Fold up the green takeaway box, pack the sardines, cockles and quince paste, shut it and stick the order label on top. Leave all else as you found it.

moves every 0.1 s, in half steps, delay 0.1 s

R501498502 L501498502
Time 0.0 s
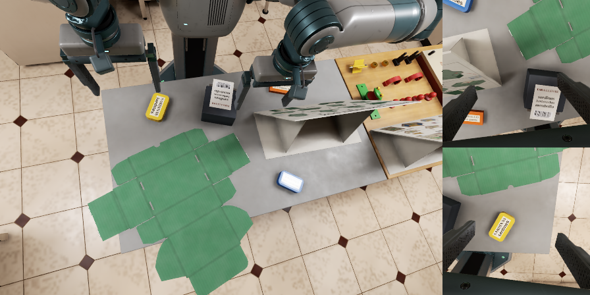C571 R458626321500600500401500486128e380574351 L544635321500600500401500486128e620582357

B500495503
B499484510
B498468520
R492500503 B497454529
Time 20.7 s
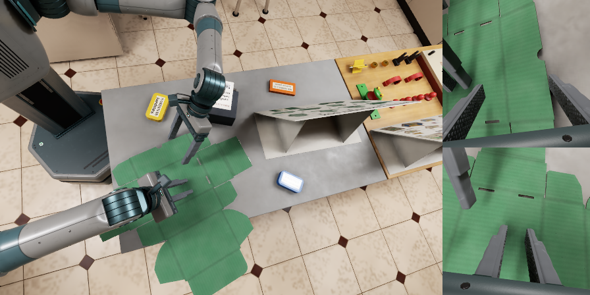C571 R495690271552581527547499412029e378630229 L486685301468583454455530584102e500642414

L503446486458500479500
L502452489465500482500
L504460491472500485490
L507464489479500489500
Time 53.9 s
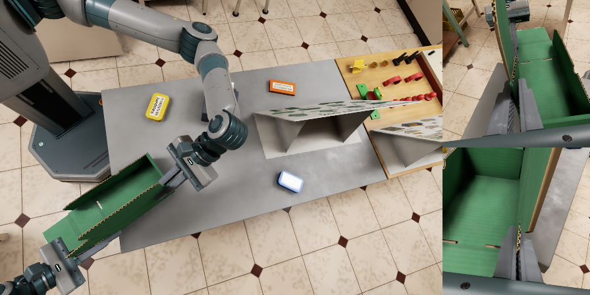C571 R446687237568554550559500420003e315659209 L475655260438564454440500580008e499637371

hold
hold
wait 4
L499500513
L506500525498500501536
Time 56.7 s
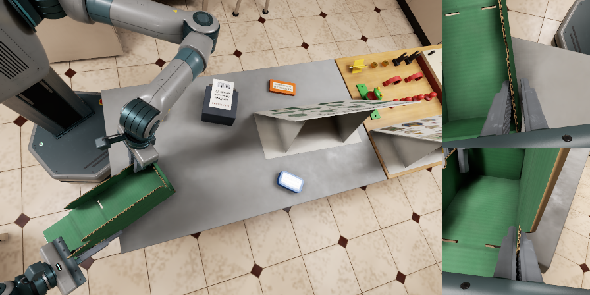C571 R446687237567555550559500419002e316659209 L453685286477595479441503580015e501634377

R509492511 L511496510500502500500
R519490519500504500500 L523490518500504500500
R531488530 L540490529500506500500
R539492539500506500500 L550492537500506500500
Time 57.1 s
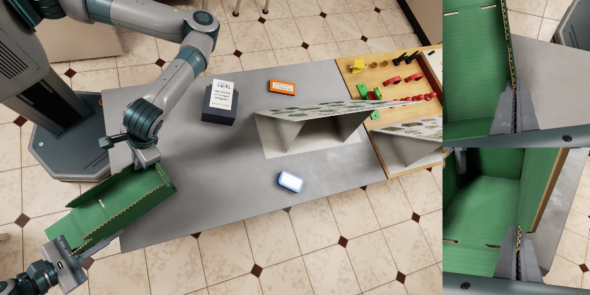C571 R447686239568555549559500419002e317659209 L455685287476595480441503581002e501634378

R545494545499508498500 L558496544500508500500
R551496551499508498500 L565498547500508500500
R553496554499508498500 L570496551500510500500e504498559
R557496556501510497500 L573496551500510500500e503494557
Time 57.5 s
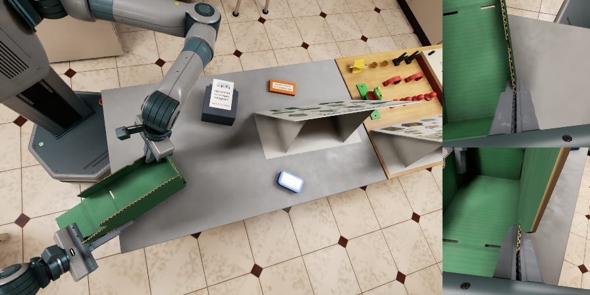C571 R454685245570555546555500416003e322658209 L464684293475595481445502584002e502634386

R557498556501510497500 L574498553500510500500
R556498555501508497500 L573498551499508498500
R552498552501508497500 L569498549499508498500
R547498548502508499500e554496511 L564498545499508498500
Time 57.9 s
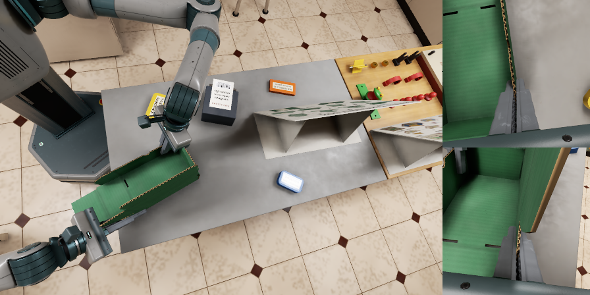C571 R463686253572555542551500414003e330658210 L475684301474595482449502586002e502633395

R541502543e547498511 L555502539500506500500
R534506535500506500500e542500511 L545506533500506500500
R523506526 L531508523
R507502515498502501512
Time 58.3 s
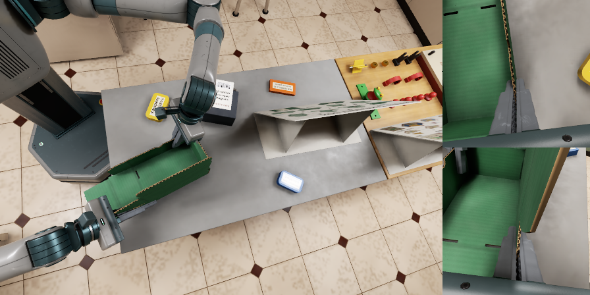C571 R470686260574555540547500412003e337657212 L484685307474595483453502588002e502634401

R473494505490500514500
R437488502481498526529
R412488499477494531500 L498500501
R399494498478486528530
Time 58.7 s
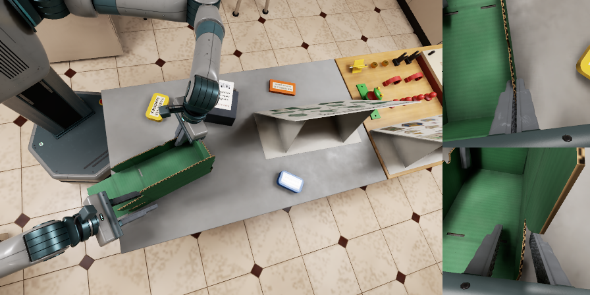C571 R466686261570562537547499412044e339654212 L485685308474595484453502588002e502634403

R396502497482480521500
R398506503488474515531 L497500499
R409506520490474511500
R425504538492474510524
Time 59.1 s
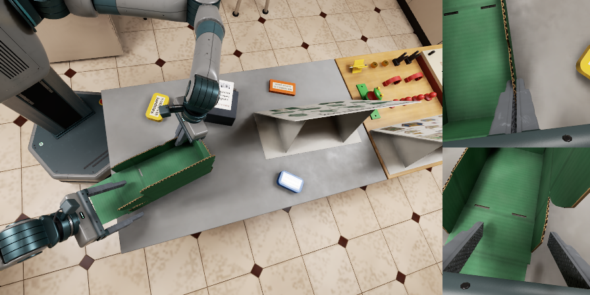C571 R451686261559572536556496417104e333647208 L485685308474595484453502588002e502634403

R447500548495478508500
R464500544496480505500e504490500
R477500536499484503500
R487500532
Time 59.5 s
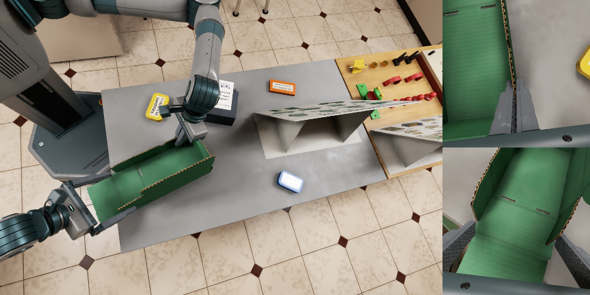C571 R443686267552575540565496424127e330646207 L485685308474595484454502589002e502634403

R497498528501502502500
R503498524500514500500
R508498521500526500500
R512498519500528500500
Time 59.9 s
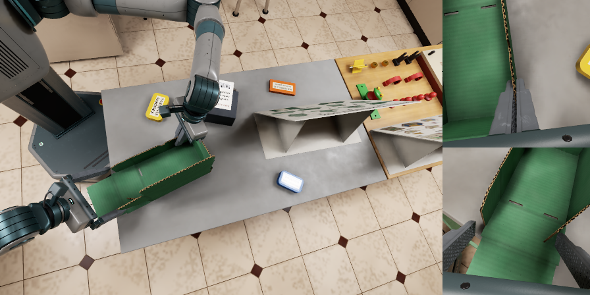C571 R443686271552576540564496423127e331645208 L485685308474595484454502589002e502634403

R518498505494520502500
R522498491489508505466
R529496486485494502500
R535496492486488500460
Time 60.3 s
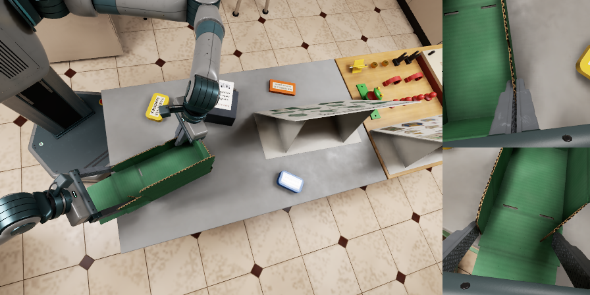C571 R446686271555577532556494417101e334644208 L485685308474595484454502589002e502634403

R543496501488496496490
R550498511492508495468
R555498520495522496500
R557496526498528497460
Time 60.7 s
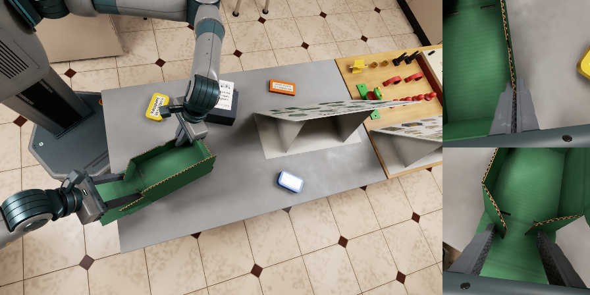C571 R452686271555579528557489419051e341642210 L485685308474595483452502588002e502634403

R556496529502524499480e565498525
R555494531506516501511
R550492527509508504500
R544490524510502505537
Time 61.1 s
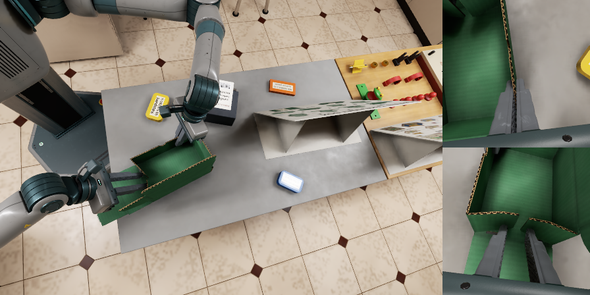C571 R461686275558579522547490412038e350642213 L485685308474595483453502588002e502634403

R534488521510500505500
R524488516509500504526
hold
hold
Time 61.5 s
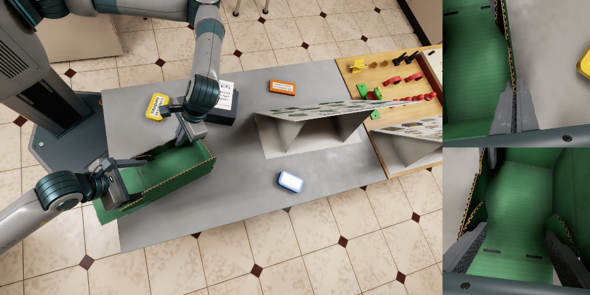C571 R466685278555579526547496412091e357641216 L485685308474595483453503588002e502634403

hold
hold
hold
R490500495497500499500
R479504489493498497490
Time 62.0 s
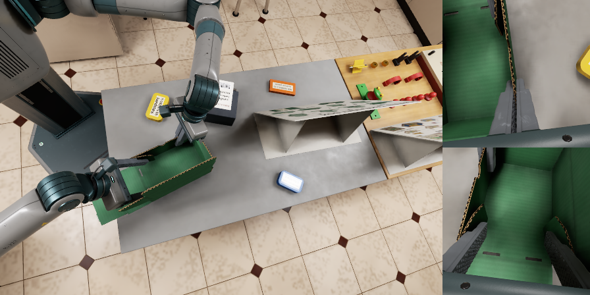C571 R467684278556579526547497412091e358641216 L485685308474595483453503588002e502634403

R464508480489496493490
R450508470485492491460
R426498457486496492460
R406482448490500495490
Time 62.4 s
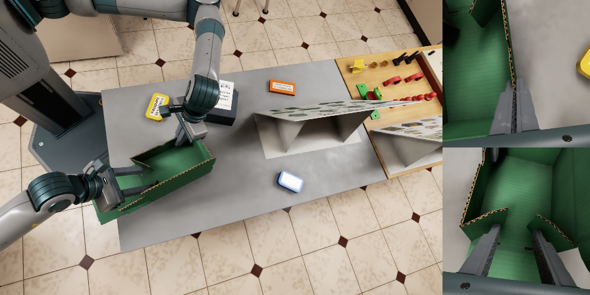C571 R462686276558578523549490413041e353642214 L485685308474595483453502588002e502634403

R389464445500504500482e385474457 L497498499497500502500
R380450445508504505474 L498496501496500505500
R379444447514502508500 L501494502493500511500
R377442448515500509493 L501490502491500515500
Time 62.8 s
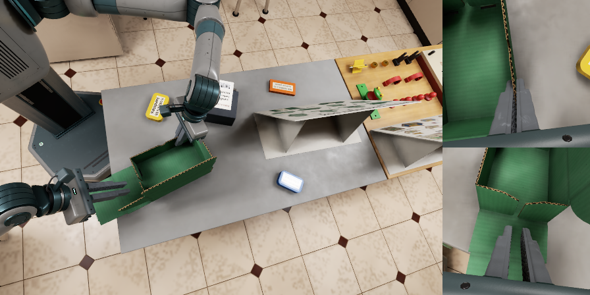C571 R446681267558578522547489412015e338639208 L485685308473595483453503588002e502634403

R376452446515500509500 L504490502490500518500
R373468445514500508494 L504490502491498515500
R379494444 L504492502492500514500
R391522448 L502494503495500510500
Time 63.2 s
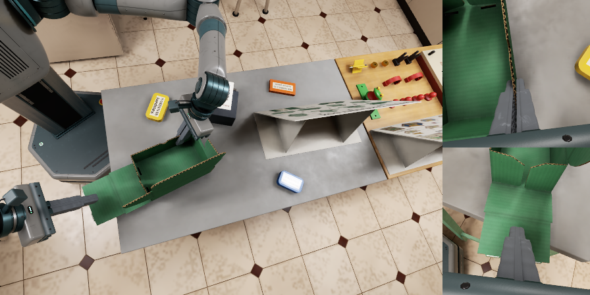C571 R428674259555579527547497412000e318635204 L486683308465591479453503588002e502635406

R436546470
R484560494 L500498500498500504500
R524566516e530532502 L500498500
R545560526
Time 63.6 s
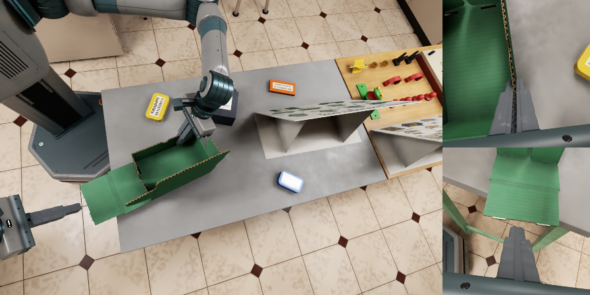C571 R418681254555579529547499412000e302638205 L486683308462590477453502588002e501636407

R545522526 L497502499501500494500
R538478523 L494504499505500490500
R534448521500500500500 L492508498506500484500
R536440523 L491508496508500483500
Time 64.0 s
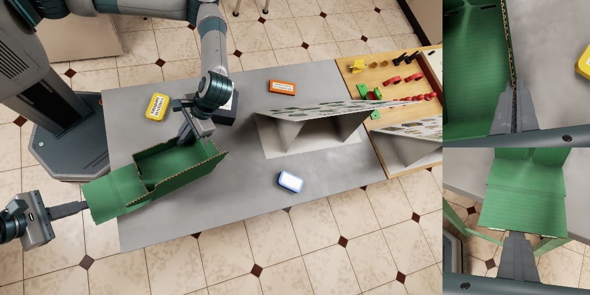C571 R425684258554579529547500412000e310641205 L486683308465591478453502588002e501636407

R542442525496500498500 L492508498508500483500
R551440529493500497500 L493508500508500486500
R563432536487500499500
R574424543483500503500 L496502500
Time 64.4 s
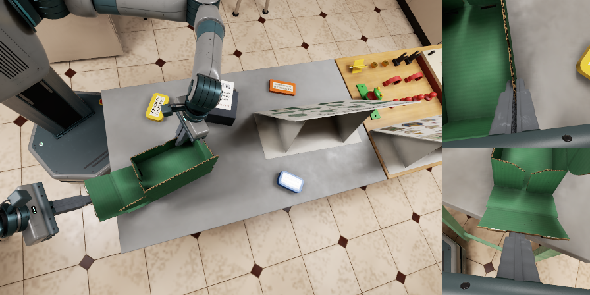C571 R431675261555579528547498412000e318637205 L485685308473595482453503588002e502635404

R587428547479500508500e643420528
R594438552476502515500e659412542
R598454554476502518500e663412556
R596472555474504519500e665422571
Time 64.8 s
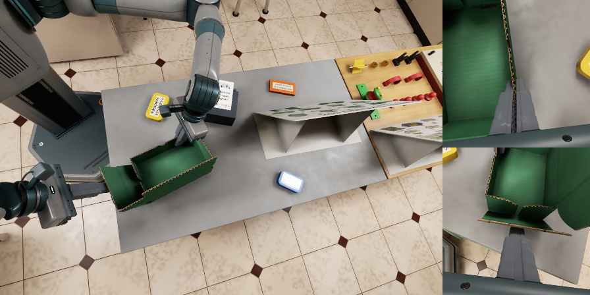C571 R445665268551584519547491412000e338626208 L485685308474595483453503588002e502634403

R592490553473504522500
R586510550474506523500
R579526547476506525500
R573540544477506527500
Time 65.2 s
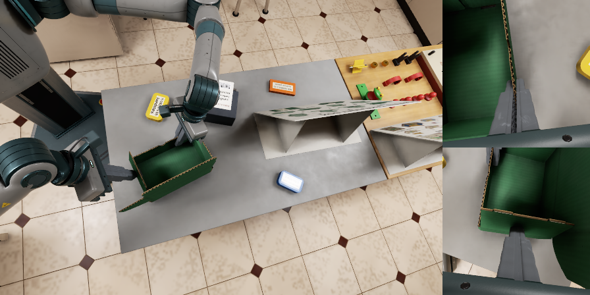C571 R459664276540591507547486413000e362615219 L485685308474595483453503588002e502634403

R559550545479506530500
R546558547483506532500
R521568541489506535500
R498574534495506536500
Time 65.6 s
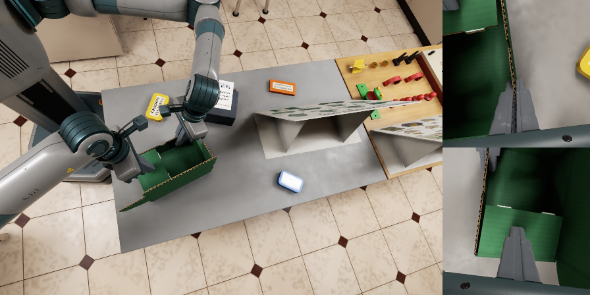C571 R468671282525597496547484413000e381612233 L485685308474595483453503588002e502634403

R478578526496504535500
R467574519498504534500
R463572512498502534500e535536537
R462564507499502532500e530530533
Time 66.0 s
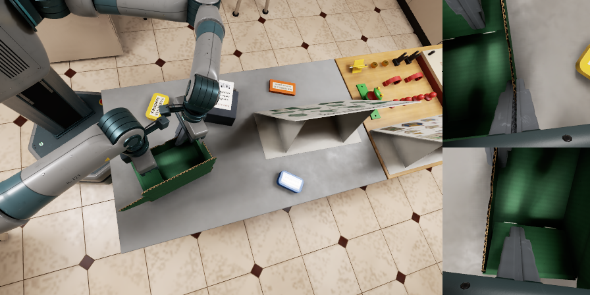C571 R466683287506600493547491412000e391615243 L485685308474595483453503588002e502634403

R462548496497502525500 Le501494497
R460530490496502519500
R459514483496500512500
R456504478496500509500
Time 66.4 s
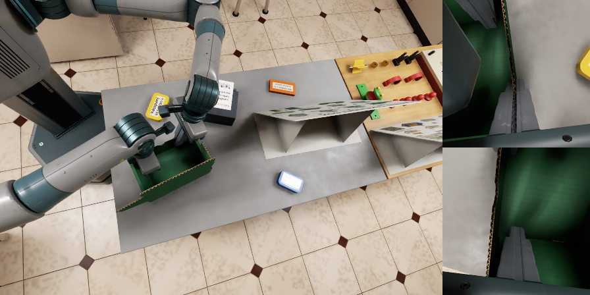C571 R462690287493599492547496412000e394619246 L484685307473595483454503589002e502634403

R453498475 L507500503
R456494476497500507500
R467486481
R477484486
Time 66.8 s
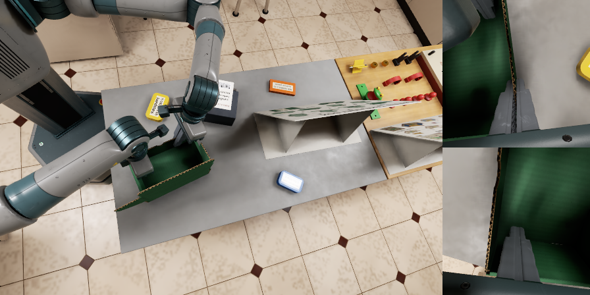C571 R456689284492599491548496412000e392619243 L484685307472594483454503589002e502634402

R482486490
hold
hold
hold
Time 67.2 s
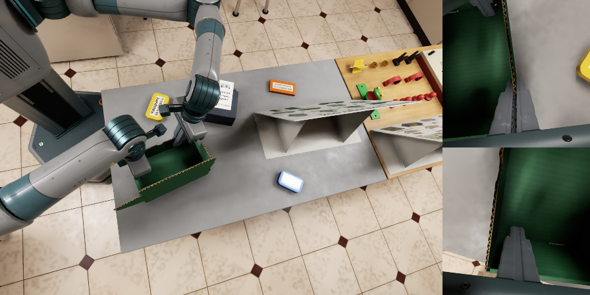C571 R456688284492599491548496412000e391618242 L484684307471594482455503589003e502634403

hold
R486506490
R486512490
R487520491
R490522492
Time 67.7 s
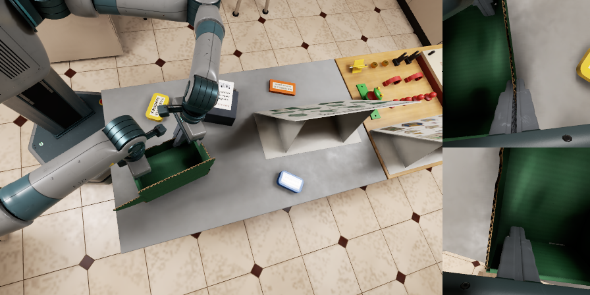C571 R456688284492599491548496412000e391618242 L484685307472595483455503589002e502634402

R498522497
R508518502
R521514511
R530502514
